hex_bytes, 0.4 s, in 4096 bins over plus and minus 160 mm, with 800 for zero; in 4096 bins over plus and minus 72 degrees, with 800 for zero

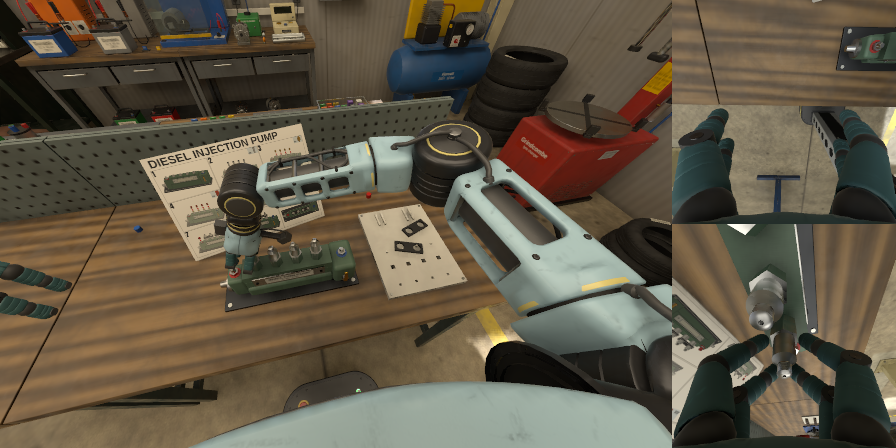R -211 459 262, -29 96 0, -1 0 -100, 30, tips 18 -23 131, 19 23 131, -19 10 130, -19 -9 130. L -444 294 94, 0 100 0, 98 0 22, 112, tips 19 66 131, 19 -66 131, -19 -66 131, -19 66 131. Base. Head -13 52. Camera 600, 0 78 62, 100 0 0

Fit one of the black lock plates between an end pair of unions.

7C380474D800800800AF080D8188018007E9801800866806800794806800800800800800800000800800800800800800800800800800800800800800800800800
